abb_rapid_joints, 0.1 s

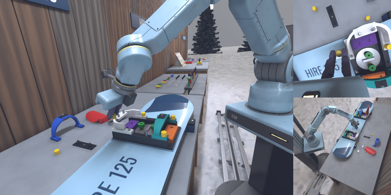R joints -16 45 -18 87 -27 38 -124, 702 -20 150, 34 -35 -87, -74 -67 -1, 16. Torso joints 568. Base. Camera 715 425 325, -25 -92 -30, -96 28 -7
MoveAbsJ [-16.0,44.9,-18.4,86.7,-27.3,37.6,-123.5], vmax, fine, tool0;
g_MoveTo 15.6;
Set_torso [568.5];
Set_base [0.0,0.0,0.0];

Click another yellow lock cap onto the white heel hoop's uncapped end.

MoveAbsJ [-20.9,42.8,-22.4,93.5,-27.9,36.6,-115.5], vmax, fine, tool0;
g_MoveTo 9.4;
